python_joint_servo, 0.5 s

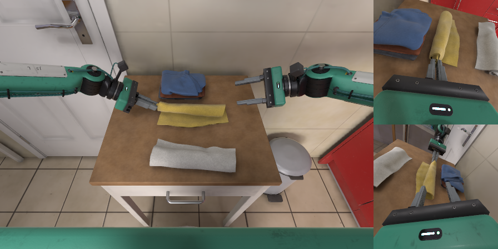R joints 96 63 -112 109 -13 34 53, 561 -168 905, 14 93 -33, 84 7 54, 52. L joints 101 47 -125 101 -18 32 91, 581 118 828, 3 -83 -56, -100 -4 1, 5. Torso joints 515. Base. Head 0 52. Camera 130 0 1299, 61 0 -79, 0 -100 0
right.servo_j([1.669, 1.103, -1.958, 1.895, -0.227, 0.602, 0.918])
right.gripper.move(0.052)
left.servo_j([1.763, 0.827, -2.184, 1.770, -0.309, 0.558, 1.586])
left.gripper.move(0.005)
torso.move(0.515)
base.move(0.000, 0.000, 0.000)
head.move(0.001, 0.908)

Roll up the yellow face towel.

right.servo_j([1.797, 1.071, -2.121, 1.894, -0.082, 0.595, 1.414])
left.servo_j([1.765, 0.828, -2.185, 1.770, -0.309, 0.559, 1.586])
left.gripper.move(0.000)
head.move(0.001, 0.906)
